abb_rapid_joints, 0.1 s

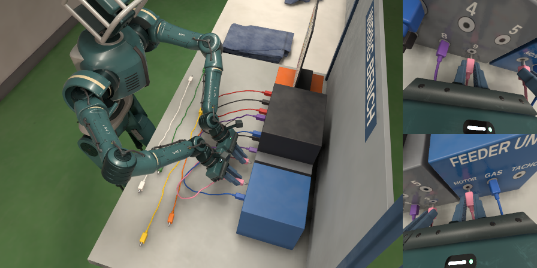R joints 96 48 -118 108 28 -52 -87, 587 -216 96, 78 1 -63, 0 -100 -1, 17. L joints 94 -5 -122 77 45 -56 -66, 583 -91 62, 74 -10 -67, 0 -99 16, 17. Torso joints 422. Base. Camera 643 -926 1166, -17 62 -76, 95 30 3
T_ROB_R: MoveAbsJ [95.7,47.6,-118.2,108.0,27.9,-52.0,-87.3], vmax, fine, tool0;
T_ROB_R: g_MoveTo 16.7;
T_ROB_L: MoveAbsJ [94.1,-5.5,-121.9,77.1,45.3,-56.1,-65.6], vmax, fine, tool0;
T_ROB_L: g_MoveTo 16.7;
Set_torso [422.0];
Set_base [0.0,0.0,0.0];

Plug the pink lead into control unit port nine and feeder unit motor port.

T_ROB_R: MoveAbsJ [95.6,46.5,-118.0,105.7,28.8,-50.8,-88.1], vmax, fine, tool0;
T_ROB_R: g_MoveTo 0.4;
T_ROB_L: MoveAbsJ [93.7,-5.6,-121.8,75.6,45.7,-55.1,-66.5], vmax, fine, tool0;
T_ROB_L: g_MoveTo 0.0;
